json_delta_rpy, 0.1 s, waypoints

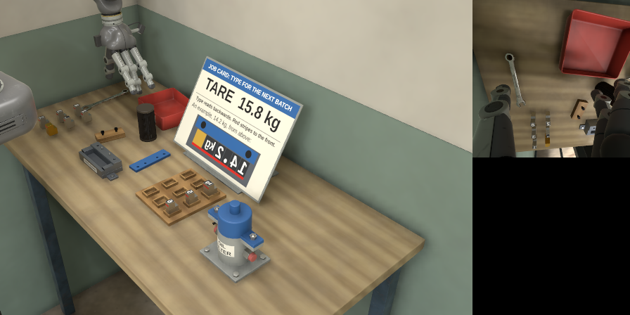R 615 251 104, -2 -9 -100, -16 -98 10, 152, tips 0 -92 177, 30 117 163, 0 90 178, -30 118 162. Base. Camera -291 -983 818, 63 54 -56, 65 -76 0

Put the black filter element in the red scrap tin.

{"arm": {"position": {"x": 0.7, "y": -0.6, "z": 6.3}, "grip": 0.98, "thumb": {"thumb_x": 0.0, "thumb_y": 7.2, "thumb_z": -0.5}, "index": {"index_x": 0.0, "index_y": 7.6, "index_z": -6.8}, "middle": {"middle_x": 0.0, "middle_y": -7.5, "middle_z": 0.0}, "ring": {"ring_x": 0.0, "ring_y": 6.6, "ring_z": -5.9}}, "base": {"forward": 0.1, "left": 0.0, "turn_left": 0.1}}
